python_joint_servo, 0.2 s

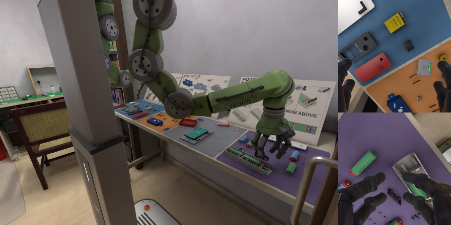R joints 55 -17 43 81 135 129 -58, 306 -505 58, 7 -5 -100, -73 68 -8, 25, tips 18 -20 146, 18 20 146, -18 21 147, -18 -21 147. L joints 24 -28 73 67 121 147 -119, 411 344 138, 0 0 -100, 81 -59 0, 126, tips 18 74 147, 18 -74 147, -18 -74 147, -18 74 147. Torso joints 814. Base. Camera -280 -604 409, 65 68 -34, 71 -70 -6
right.servo_j([0.956, -0.289, 0.749, 1.412, 2.360, 2.251, -1.010])
right.gripper.move(0.025)
right.move_thumb(0.018, -0.020, 0.146)
right.move_index(0.018, 0.020, 0.146)
right.move_middle(-0.018, 0.021, 0.147)
right.move_ring(-0.018, -0.021, 0.147)
left.servo_j([0.418, -0.491, 1.276, 1.175, 2.106, 2.566, -2.084])
left.gripper.move(0.126)
left.move_thumb(0.018, 0.074, 0.147)
left.move_index(0.018, -0.074, 0.147)
left.move_middle(-0.018, -0.074, 0.147)
left.move_ring(-0.018, 0.074, 0.147)
torso.move(0.814)
base.move(0.000, 0.000, 0.000)

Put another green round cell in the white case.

right.servo_j([0.955, -0.148, 0.684, 1.329, 2.306, 2.286, -0.656])
right.move_thumb(0.018, -0.021, 0.146)
right.move_index(0.018, 0.021, 0.146)
right.move_middle(-0.018, 0.022, 0.147)
right.move_ring(-0.018, -0.020, 0.147)
left.servo_j([0.419, -0.492, 1.276, 1.176, 2.106, 2.566, -2.084])
